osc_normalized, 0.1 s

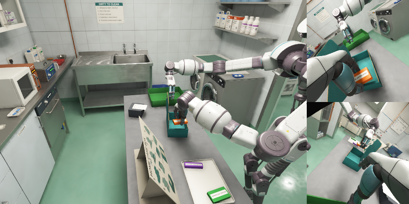R 782 -299 146, -1 15 -99, -5 99 15, 119, tips 22 -14 152, 30 129 154, 6 130 155. L 722 72 146, -1 0 -100, -29 96 0, 41, tips 21 -26 153, 30 -87 155, 6 -88 155. Base. Camera 823 1061 843, 7 -87 -50, -100 -9 1

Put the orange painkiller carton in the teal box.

[0.000, 0.000, 0.000, 0.000, 0.000, 0.000, -1.00, 0.000, 0.000, 0.000, 0.000, 0.000, 0.000, 0.000, 0.000, 0.000, 0.029, -0.137, -0.031, -0.003, -0.002, -0.042, 0.55, 0.000, 0.000, 0.000, 0.000, 0.000, 0.000, 0.000, 0.000, 0.000, 0.000, 0.000, 0.000]
